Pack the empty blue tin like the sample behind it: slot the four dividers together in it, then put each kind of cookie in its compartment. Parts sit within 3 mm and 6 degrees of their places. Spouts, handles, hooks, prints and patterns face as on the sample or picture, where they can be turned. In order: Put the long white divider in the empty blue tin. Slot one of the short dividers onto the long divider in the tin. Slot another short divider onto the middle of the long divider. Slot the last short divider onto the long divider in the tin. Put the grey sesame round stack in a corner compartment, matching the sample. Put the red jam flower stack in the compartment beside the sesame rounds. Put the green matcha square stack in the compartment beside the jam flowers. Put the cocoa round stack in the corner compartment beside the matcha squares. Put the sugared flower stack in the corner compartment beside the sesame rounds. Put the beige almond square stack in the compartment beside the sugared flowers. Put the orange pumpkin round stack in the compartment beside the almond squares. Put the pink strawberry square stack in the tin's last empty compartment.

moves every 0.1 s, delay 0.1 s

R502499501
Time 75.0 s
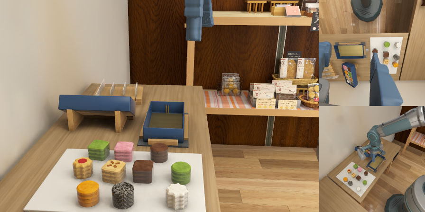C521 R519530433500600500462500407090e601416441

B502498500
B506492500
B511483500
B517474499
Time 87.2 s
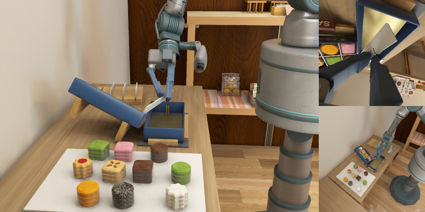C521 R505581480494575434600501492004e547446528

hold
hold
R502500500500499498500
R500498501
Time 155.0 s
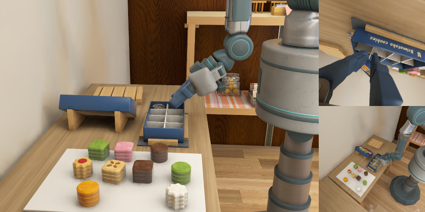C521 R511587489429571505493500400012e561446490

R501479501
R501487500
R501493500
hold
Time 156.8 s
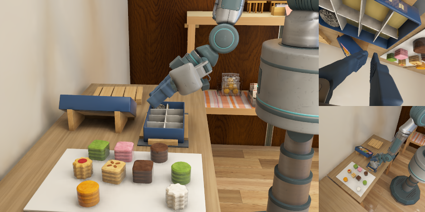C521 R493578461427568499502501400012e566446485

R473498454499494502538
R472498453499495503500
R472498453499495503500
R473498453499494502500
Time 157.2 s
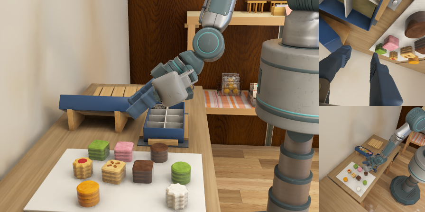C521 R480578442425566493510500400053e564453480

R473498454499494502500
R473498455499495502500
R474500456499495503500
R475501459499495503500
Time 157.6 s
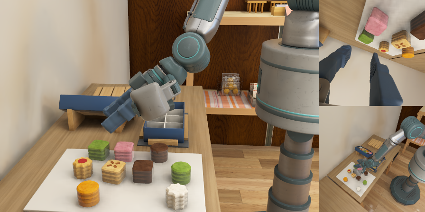C521 R468578422424564487517500401053e561464474

R478505464499495502500
R482507469499496502500
R489509480
R495508490500498501500
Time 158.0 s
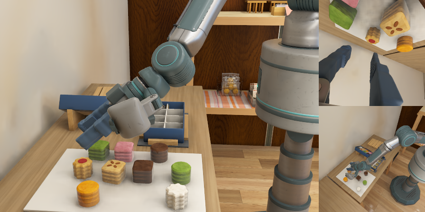C521 R458581406424562482523500403053e558478469

R499504498
R500501501
R501499501
hold
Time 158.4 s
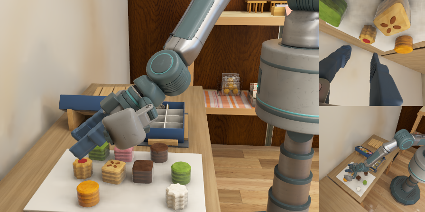C521 R456584403424562481525501403053e557483468

hold
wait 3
R502498502
hold
R502498502
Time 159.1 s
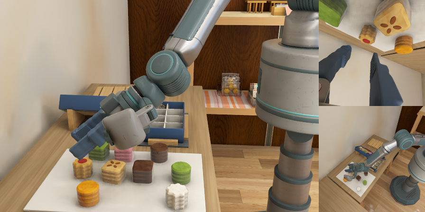C521 R456584403424562481525501403053e557483468

hold
hold
R502503501499499500500
R502509502499497500500
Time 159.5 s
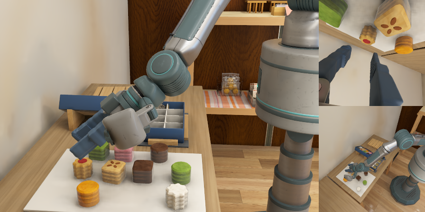C521 R456584403424562481525500403053e557483468

R502513503500497500500
R502514503500498500500
R502512502
R501509502500499500500
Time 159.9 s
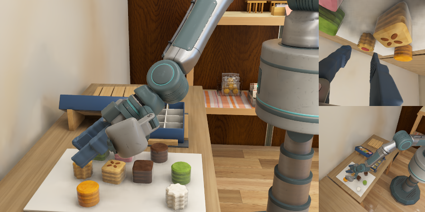C521 R456590404425562478528500404053e556486469

R501504502
hold
hold
R502498501500500501489
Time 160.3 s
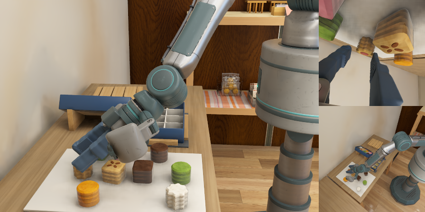C521 R456592404425562478529500404053e555488469

hold
hold
hold
R501497501
R501493501
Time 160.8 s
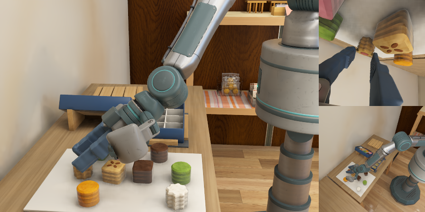C521 R456592404424561478529500404042e555488469

R502486502
R504475505
R506466509500501500500
R510464519500503500500
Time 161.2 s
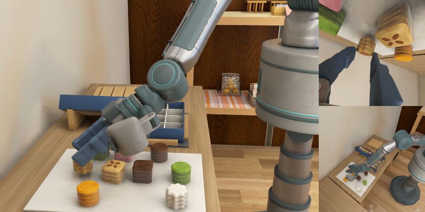C521 R456589404424561478529500404042e556483469

R514469528500504500500
R518475536500505500500
R521481541500506499500
R524486546500507499500
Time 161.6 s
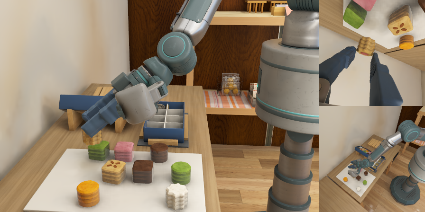C521 R462574415423561481524500403042e559467474

R525489549500507500500
R526490550501507500500
R525490550501507500500
R525489550501507500500
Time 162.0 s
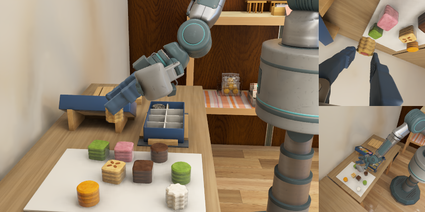C521 R472569434422561488515499401042e564453481

R525490550500508500500
R525489550500508500500
R525490549501507500500
R524494547501507500500
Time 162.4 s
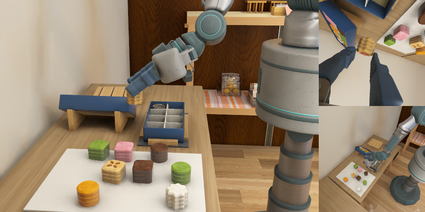C521 R482565455421561495505499400042e568442488

R522499543500507500500
R519508537500506500500
R517517531501505500500
R512527523501504500500
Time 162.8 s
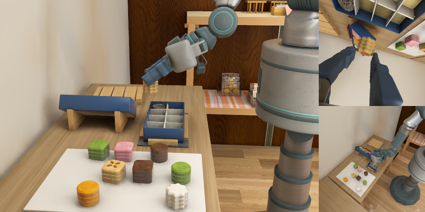C521 R491565472421561502496499400042e569437493

R508530514
R505524508
R503514503
R502506501
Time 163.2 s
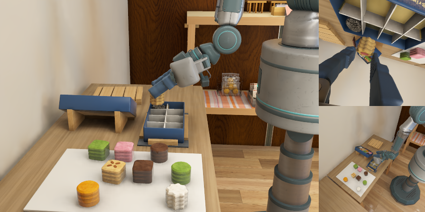C521 R495577479421561505493500400042e563445489

hold
hold
R501499501
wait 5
R501498500
hold
hold
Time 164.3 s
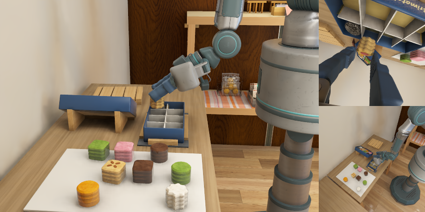C521 R495579479421561505493500400042e562447489

R502499500
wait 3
R501502499500499500500
R502505498499498500500
R502509498
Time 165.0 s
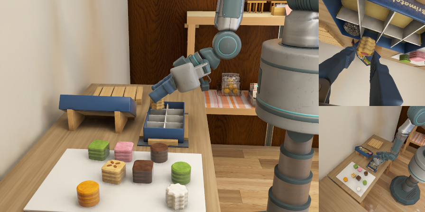C521 R495580479421562505494500400042e562447488

R502511499500499500500
R501513500
R501513500
R501511501
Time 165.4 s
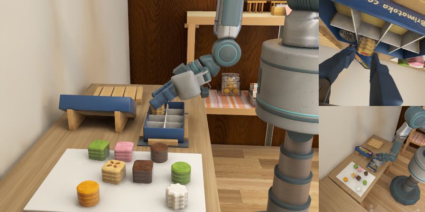C521 R495585478421562504495500400042e559451487

R502508501
R502503501
hold
hold
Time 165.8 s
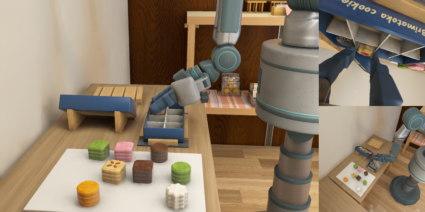C521 R495589478421562504495499400042e558455485

R501499500500500500507
hold
hold
hold
hold
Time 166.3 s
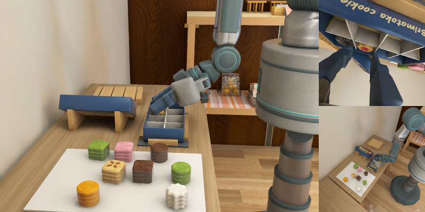C521 R495589478421562504495500400049e558455485

hold
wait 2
R501492500
R500485499
R497476495
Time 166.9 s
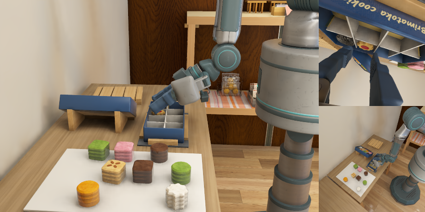C521 R495587478421562504495500400049e558454485

R493470489500501500500
R488470481500502500500
R484474475500502500500
R479479468500503500500
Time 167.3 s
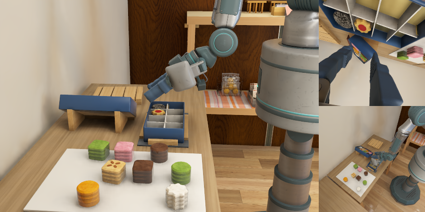C521 R491576472421562505493500400049e563446487

R475482463500503500504
R473486459500504501500
R471489457500504501500
R471490456500504500500
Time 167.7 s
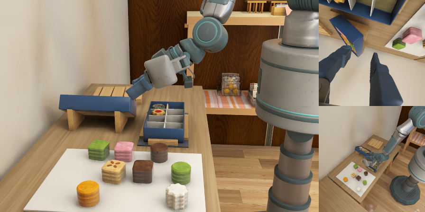C521 R479570456422562510488500401054e566447484

R470490456500503500500
R471493457500503501500
R473499459499503501500
R476510464499503501500
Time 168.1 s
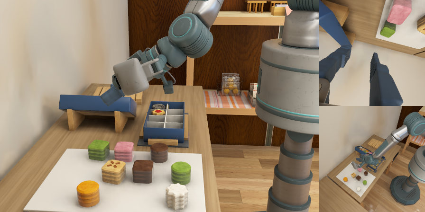C521 R466567437423562514482500402053e564457476

R480521471500502501500
R487530480500501501500
R493533489
R497526497500500501500
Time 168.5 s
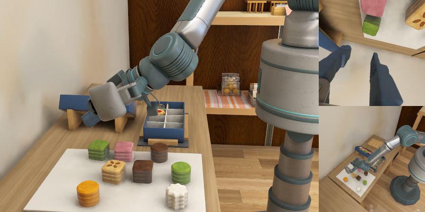C521 R458577425423562517479500402053e560475469

R499516500
R501506501
R502502501
hold
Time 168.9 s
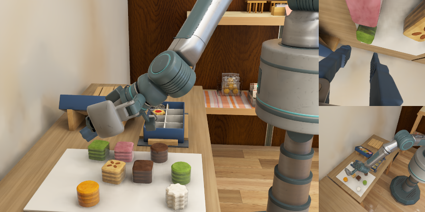C521 R457584425423561517479500402053e558483467

hold
R501499501
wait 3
R503503504500502500500
R504508506500503500500
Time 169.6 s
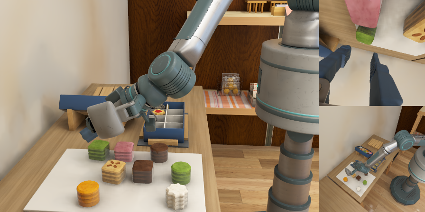C521 R457584425423561517479500402053e558483467

R504513506500503500500
R503513505
R502512504
R502509503
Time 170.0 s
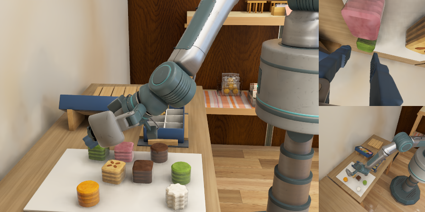C521 R458590427424562520475500403053e557487467

R501505502
hold
hold
R502498500499500500489
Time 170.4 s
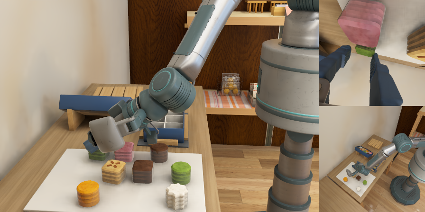C521 R458593427424562520475500403053e557489467

hold
R502498501500500500500
hold
R501497501
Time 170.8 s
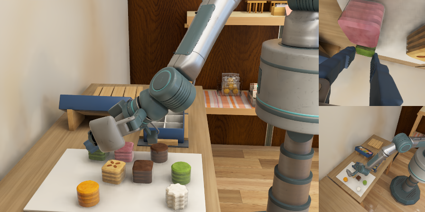C521 R458593427424562519475500403043e557489467

R501493501
R501487501
R502479501
R503472502
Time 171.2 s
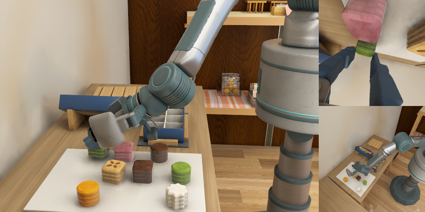C521 R458590427424562519475500403043e557487467

R508469508
R514470515500499500500
R521476524500497500500
R527483530500496500500
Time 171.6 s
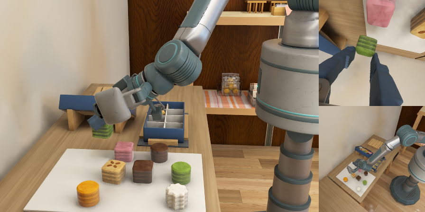C521 R462578431423562518477500403043e560475469

R532489536500496500500
R535493538500496500500
R536495540501496500500
R536496539501495499500
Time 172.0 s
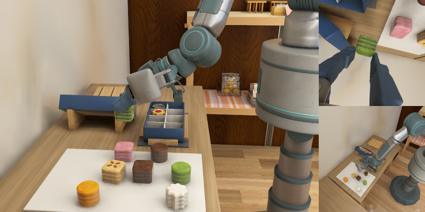C521 R475574446422561512484499401043e564458476

R534497537500496499500
R531500534500497500500
R527506530500497500500
R522510524501497500500
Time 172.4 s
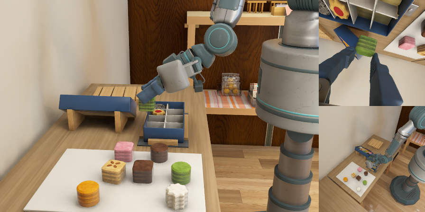C521 R489574461422562507490499400043e567447482

R514511516
R507510507
R503506503
R502501501500500500500
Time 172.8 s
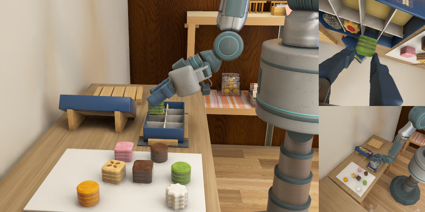C521 R494579466422562506492500400043e566448482

R502499501
hold
hold
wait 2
R500502500
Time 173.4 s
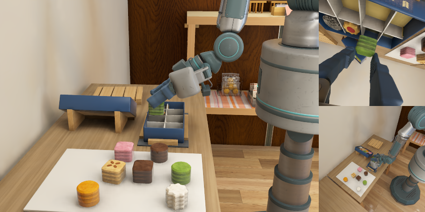C521 R494579466422562506492500400043e566448482

R500505499500500501500
R500509499
R501512499
R501513500
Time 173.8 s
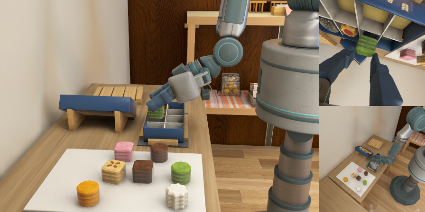C521 R494582466421561506492500400043e565451481

R501513501
R501510500499500501500
R502508500
R502504500
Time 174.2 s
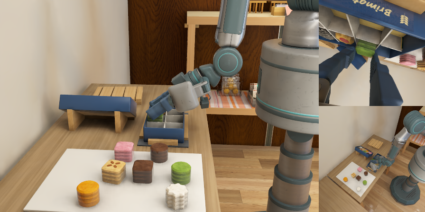C521 R493588465421561506492499400043e562456479

hold
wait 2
R501498501500500500507
hold
hold
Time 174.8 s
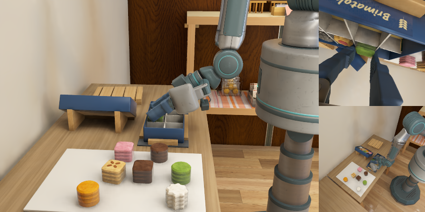C521 R494589465421561506492499400043e562457478

hold
hold
hold
hold
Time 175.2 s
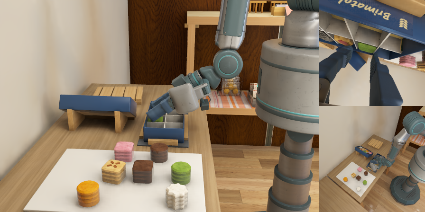C521 R493589466421561506492499400050e562457478

R502494500
R502487498
R503480489500497500500
R504477479500493499500
R505480469500489499500
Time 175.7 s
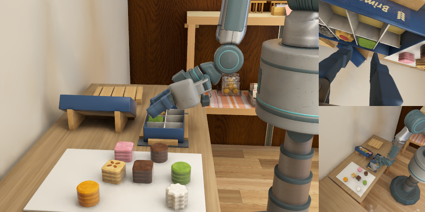C521 R494584464421561504494499400050e564454479

R506485462500487499503
R507492454500484499500
R508496450500483499500
R508500449500482499500
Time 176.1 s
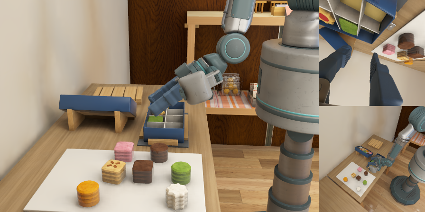C521 R496578448422562490512500401053e569449478

R508503450500482499500
R508507456500484499500
R507509464500487499500
R505510478500492499500
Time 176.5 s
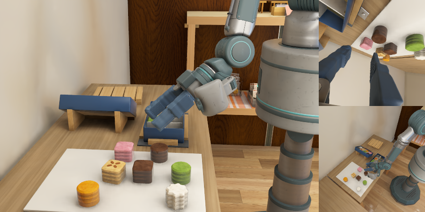C521 R498580427428563472536500407053e570452474

R503508490500496499500
R502505497
hold
R501499500
